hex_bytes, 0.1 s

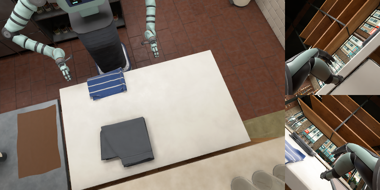R -532 1012 425, 37 58 -73, 25 -81 -52, 60, tips 13 6 105, 18 81 107, 3 77 105. L 60 1084 622, 23 46 -86, -11 89 44, 46, tips 13 -10 105, 18 -69 105, 3 -69 105. Base. Camera 1943, -4 96 28, 100 4 0

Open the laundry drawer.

8168057F58008008002D88008008008008008008008008007ED8087F98008008006BE80080080080080080080080080078B92B800
